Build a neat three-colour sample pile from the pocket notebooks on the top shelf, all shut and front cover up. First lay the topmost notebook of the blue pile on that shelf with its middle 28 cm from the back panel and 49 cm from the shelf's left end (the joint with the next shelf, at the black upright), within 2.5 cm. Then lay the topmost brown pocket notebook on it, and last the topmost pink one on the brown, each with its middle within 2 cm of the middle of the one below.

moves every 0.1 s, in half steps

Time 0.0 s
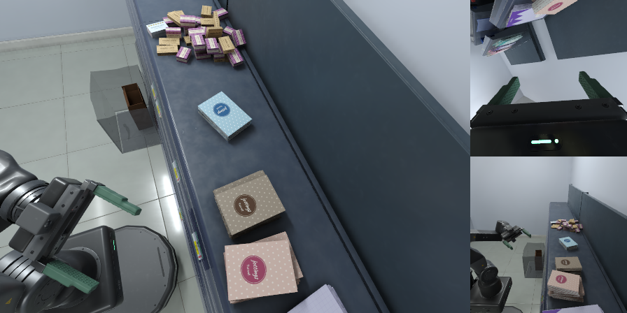C563 R465595258590507458542474587110e379561204

R501500502
R504500509506502499500
R508500521518504496500
R516500541534510492500
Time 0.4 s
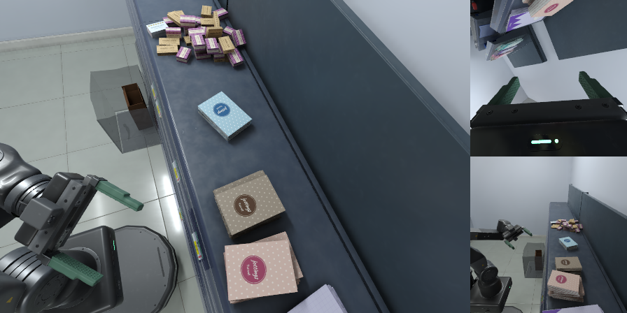C563 R466595260590509457544464583110e380560206

R524502562553516489500
R528504580564520486500
R530508588570522483500
R531512594572526482500
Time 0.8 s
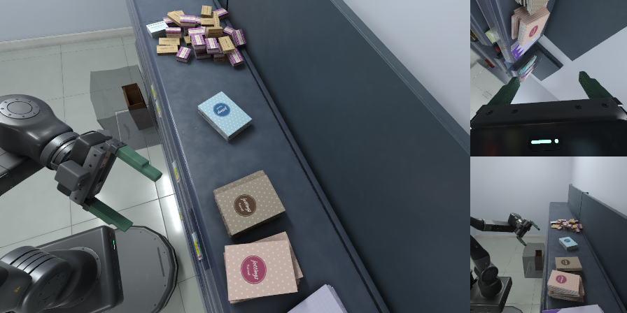C563 R472596278584523451548427548110e388554225

R531514594572530480500
R530516597571532480500
R529520595569532481500
R527524596566534480500
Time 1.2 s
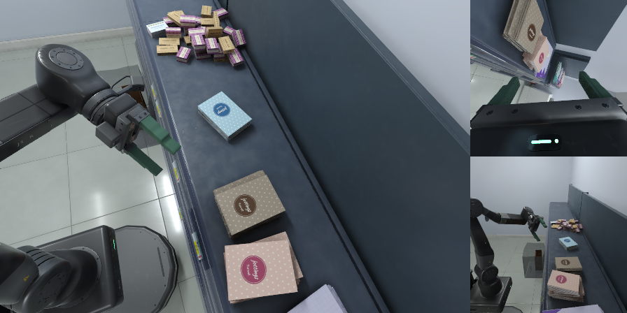C563 R478601299575539447541409492110e397552248

R525526595564536480500
R525528595562538480500
R525530595560540481500
R522534594558540482500
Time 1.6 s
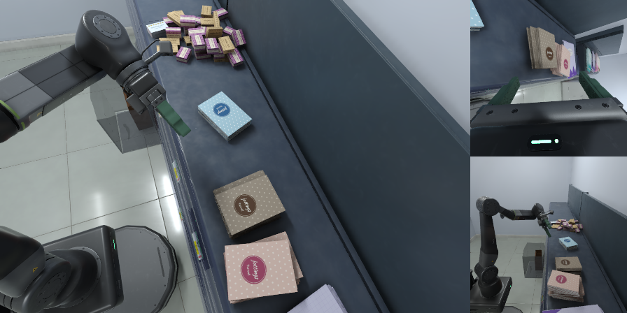C563 R483607320566553447518420443110e404555270

R522536594556542481500
R521538592554544482500
R519540593553546485500
R517542592551546486500
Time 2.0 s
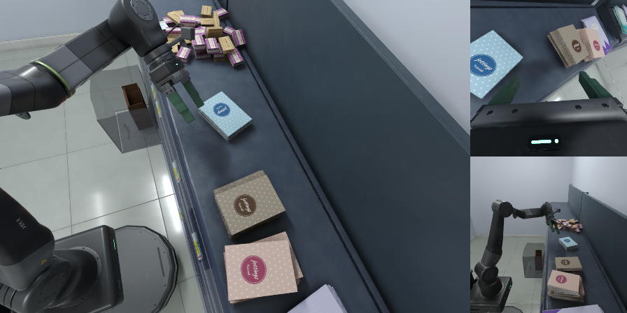C563 R487616342555567450485449415110e412563289

R516542590548548485500
R516544590545548487500
R516546590544550489500
R513546585542550490500
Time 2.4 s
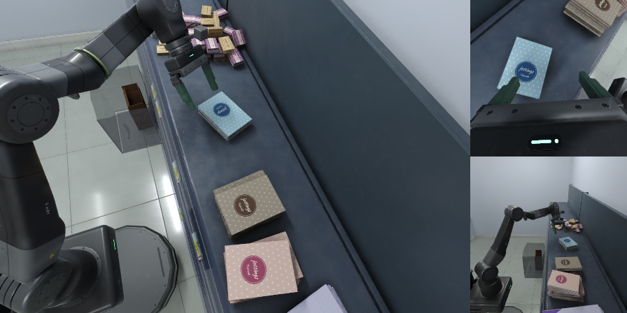C563 R491626362544578456449481416110e419574306

R511544580538548490500
R507536564530538492500
R505526542520526495500
R502512521512516496500
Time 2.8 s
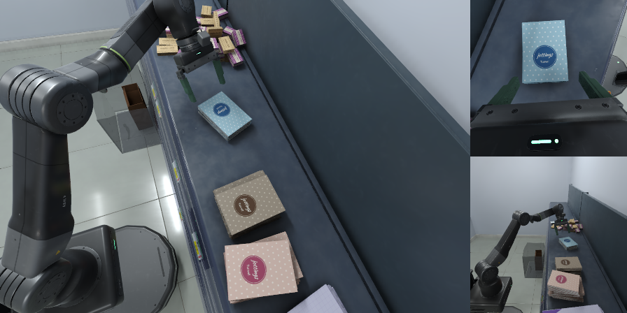C563 R492633375537584461428499430110e424586318

hold
hold
R498498496
hold
hold
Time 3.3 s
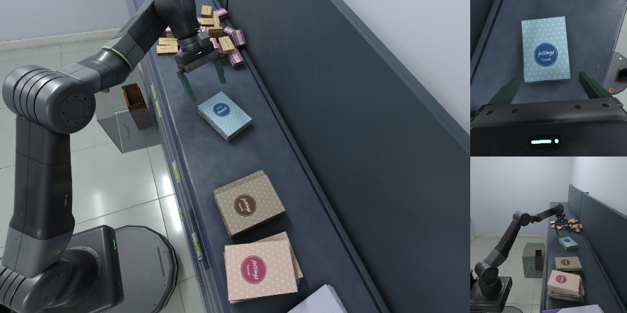C563 R492634375537585461427500431110e424587319

R499496494
hold
hold
hold
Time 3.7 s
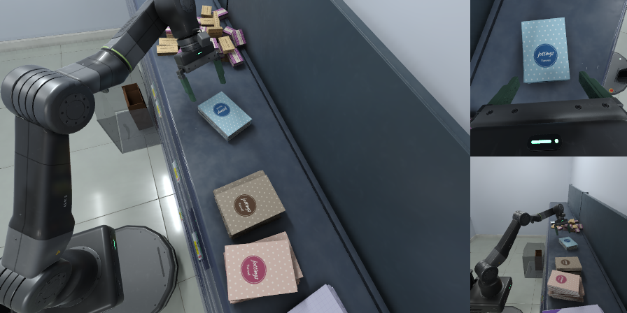C563 R493634375537585461427500431110e424587319

R494500505504500504460
R488504512509500509500
R486510516515500513500
R487516518521500519500
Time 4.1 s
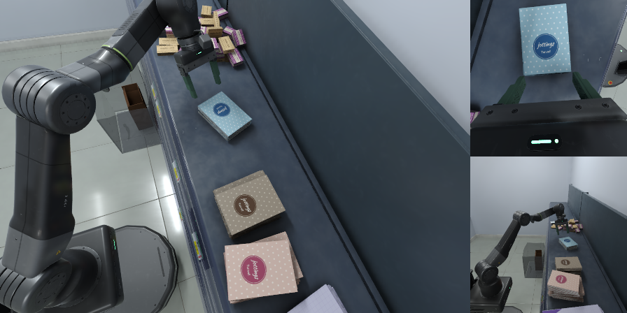C563 R490636378530590468428500431076e425587319

R489522514524500522500
R490528512525500523500
R491530509525500523500
R494530505525500523500
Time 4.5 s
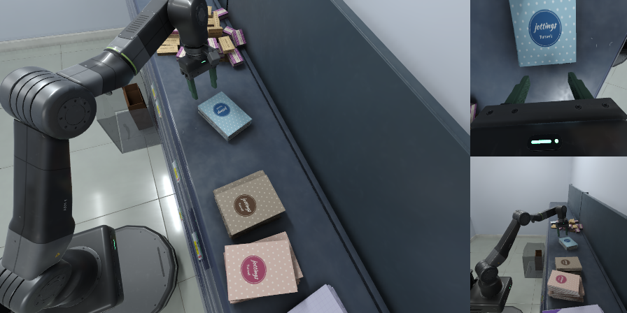C563 R489642381513598485427500431070e427584315

R495530503523500520500
R497530499520500517500
R500532496512500512500
R506530490
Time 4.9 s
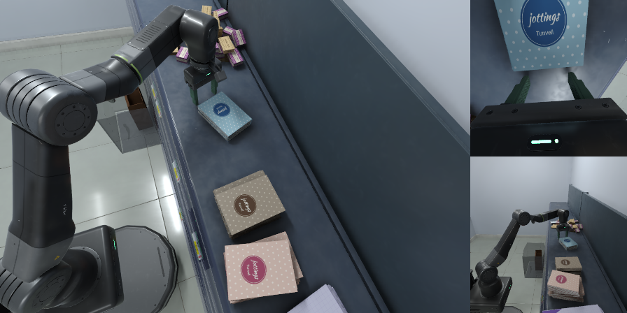C563 R489649381503600497427500431070e430582311

R509520487503500501500
R511508486
R510500484
R510498484
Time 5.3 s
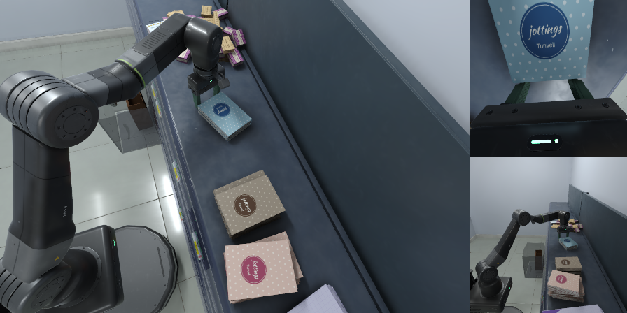C563 R491652379502600498427500431070e431581309

R511498486
R511498486
R513498482
R516498479
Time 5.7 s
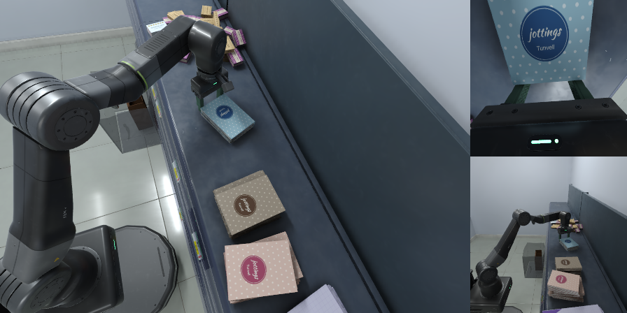C563 R494652376502600498428500431070e432581308

R517498476
R517498476
R518498478
R514498479
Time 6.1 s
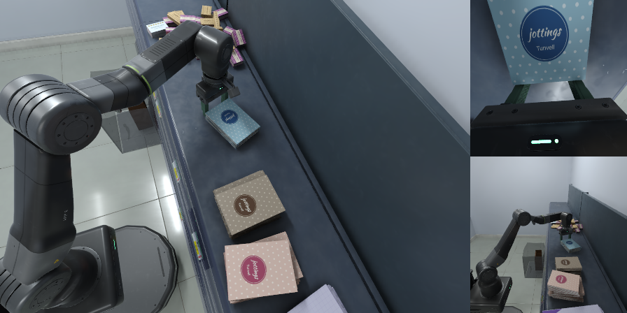C563 R498652372502600498428500431070e434580306

R506496490
R496496500
R493498504
hold
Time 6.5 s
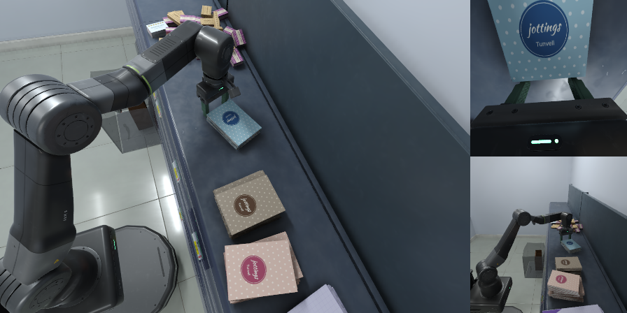C563 R498651372502600497427500431070e434580306

hold
hold
R498484496500500500540
R498470496497500499500
R500458496492500493500
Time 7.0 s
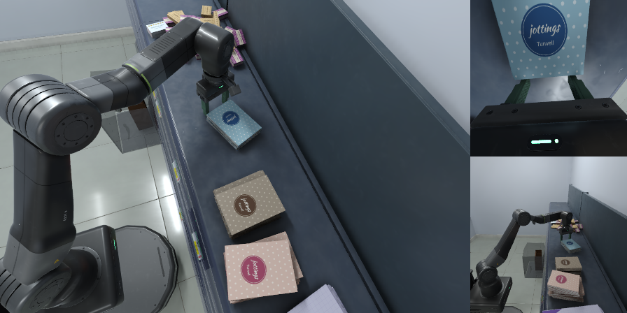C563 R498648371503600497427500431076e434580306

R504454494486500485500
R505456488479500479500
R510460484475500477500
R513464482475500477500
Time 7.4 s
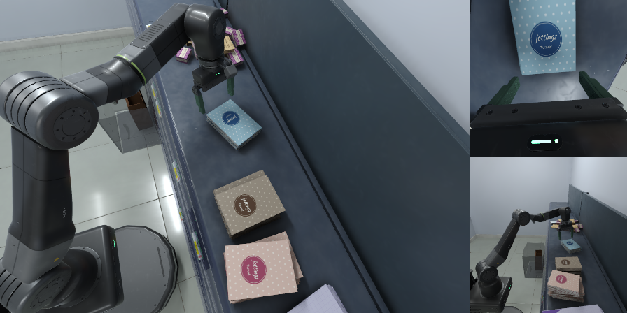C563 R500639370516597483427500431110e431581309

R513470482475500477500
R516472479475500477500
R518474478475500477500
R519476475474500475500
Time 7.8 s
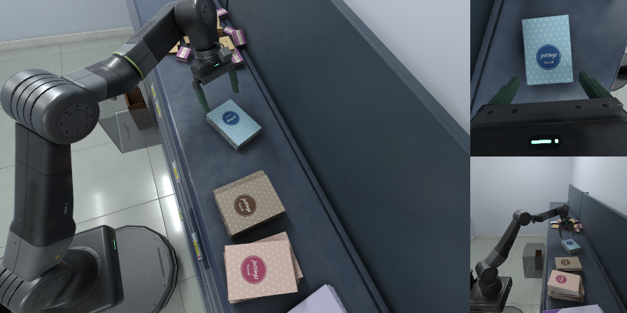C563 R504633366533588465427500431110e430583312

R521480474474500475500
R522486471476500478500
R523492471479500481500
R519500475484500486500
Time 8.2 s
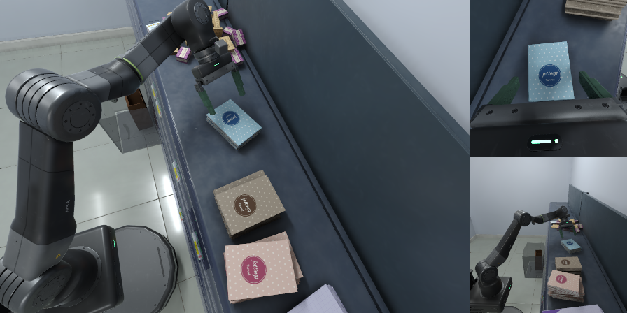C563 R509631361546574451427500431110e430585314

R513506480491500491500
R507506487
R501500493
hold
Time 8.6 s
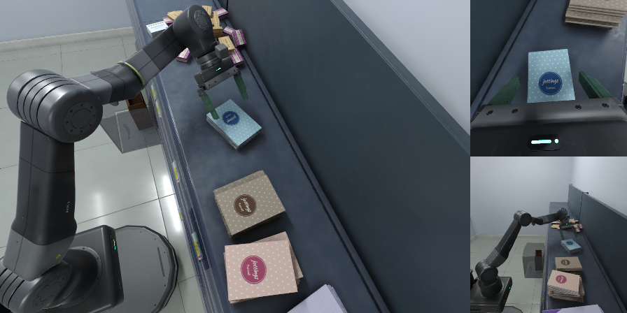C563 R511632358549570448427500431110e430585314

hold
R506512490
R512526483
R516534479
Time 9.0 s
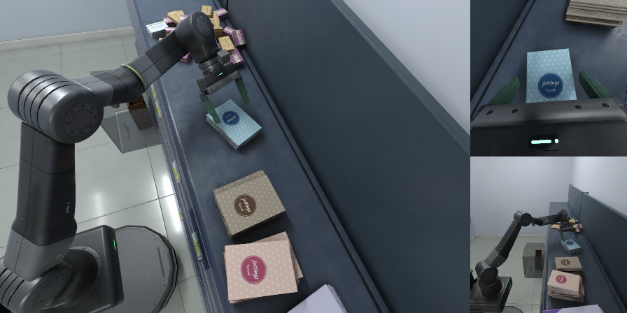C563 R512636356549570448427500431110e431584313

R516536479
R512530483
R506520490
R501508493
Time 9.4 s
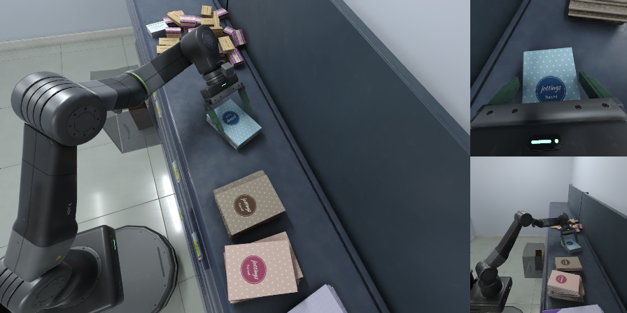C563 R515642354549570448427500431110e432584312

R498502496
hold
hold
R498498496500500500491
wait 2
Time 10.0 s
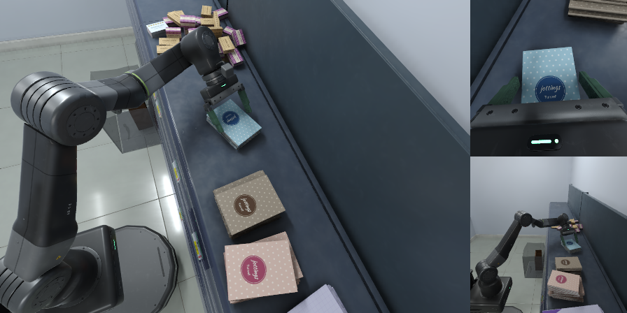C563 R515642354549570448427500431110e432584312

hold
R499496498
R499484498
R497472499500498500496
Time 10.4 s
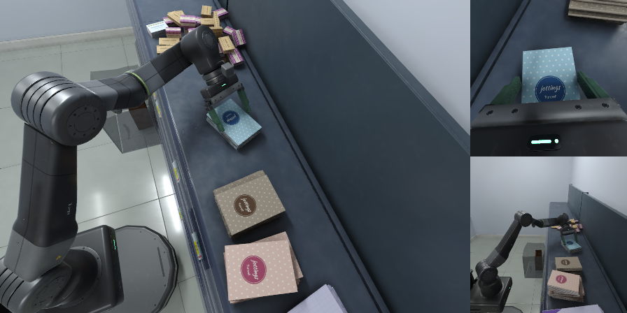C563 R515641354549570448427500431104e432584312

R490470503500488500500
R482476509500476500500
R477482512500468500500
R474486515502464499500
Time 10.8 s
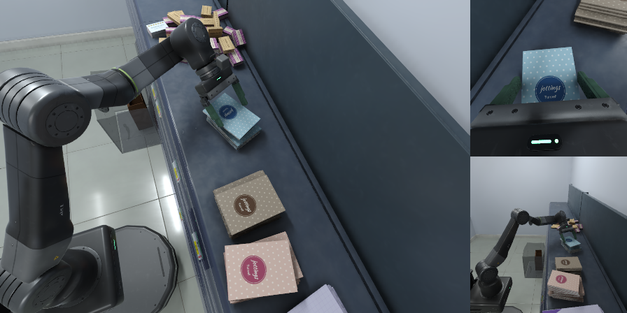C563 R512636356556570456439499421104e428579308

R473490518502464499500
R471494519500464500500
R471496519500464500500
R471496519500464500500
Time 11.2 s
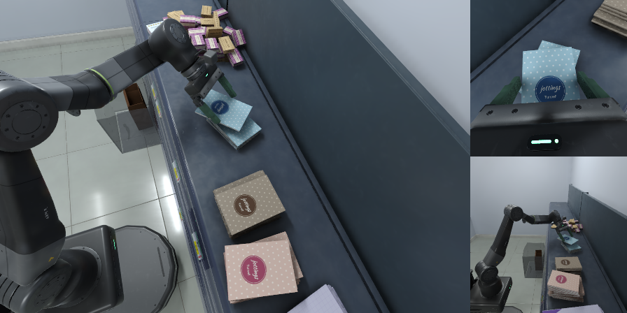C563 R506635361566570473463500407104e421571301

R471496519500464500500
R471498519500464500500
R470498517500464500500
R469500518500464500500
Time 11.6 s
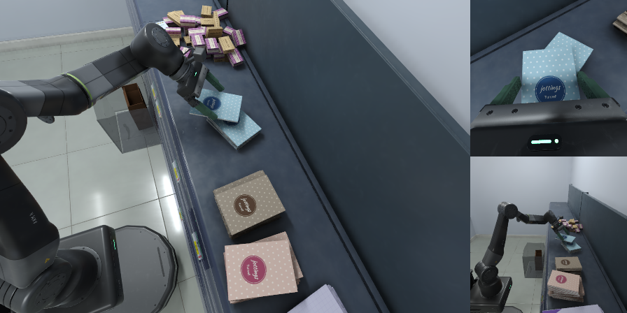C563 R500634365571570492489499401104e415566294

R470502520501464502500
R470502520501464502500
R468504520500464500500
R468506520500464500500
